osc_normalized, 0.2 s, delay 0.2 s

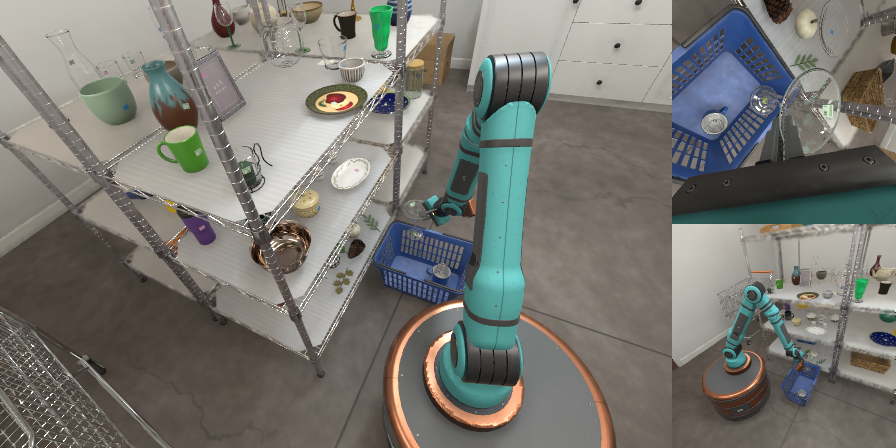R 366 -566 447, 51 -28 -82, 72 -39 58, 4. Camera 159 390 1450, 39 -57 -73, -88 -46 -11

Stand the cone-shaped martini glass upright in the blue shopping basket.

[0.019, 0.004, -0.014, 0.000, 0.000, 0.000, 1.00]
